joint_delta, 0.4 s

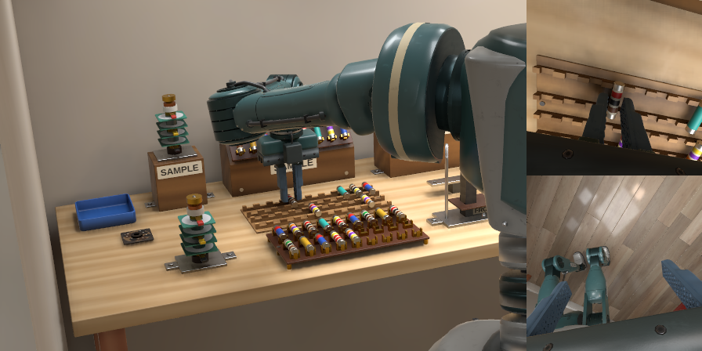R joints -6 118 27 128 124 -87 46, 306 -294 289, 0 0 -100, 0 -100 0, 110. L joints 22 76 -25 72 80 -83 -146, 384 603 31, 0 -1 -100, 71 -71 1, 17. Torso joints 373. Base. Camera -1017 -179 648, 81 48 -34, 49 -87 -7

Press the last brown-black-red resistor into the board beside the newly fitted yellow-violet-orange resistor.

R500501500500500500500500 L490494497497496519500483
